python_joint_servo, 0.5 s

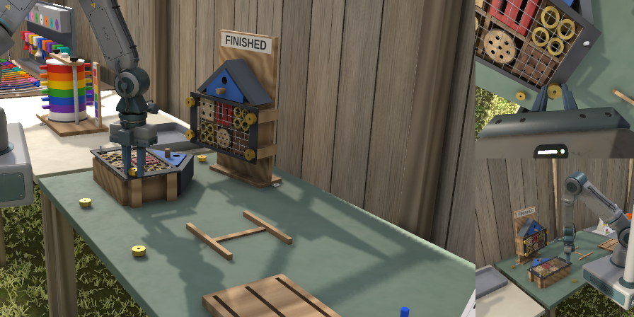R joints -44 43 -31 128 60 24 -83, 424 119 97, 0 0 -100, 73 -69 0, 27. Torso joints 607. Base. Camera 119 -1332 597, 36 88 -30, 93 -37 3
arm.servo_j([-0.776, 0.752, -0.533, 2.240, 1.040, 0.417, -1.446])
arm.gripper.move(0.027)
torso.move(0.607)
base.move(0.000, 0.000, 0.000)

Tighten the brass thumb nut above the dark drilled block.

arm.servo_j([-0.963, 0.845, -0.749, 2.244, 1.245, 0.553, -0.429])
arm.gripper.move(0.017)
